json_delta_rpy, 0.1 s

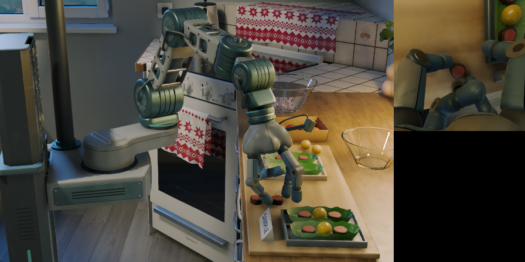R 399 -416 33, 14 -29 -95, -90 -44 0, 34, tips 0 -27 158, 58 0 157, 0 26 158, 23 0 98. Base. Camera 14 -1456 566, 19 92 -33, 98 -20 0

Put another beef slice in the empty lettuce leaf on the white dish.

{"arm": {"position": {"x": 0.0, "y": -0.4, "z": -0.7}}}
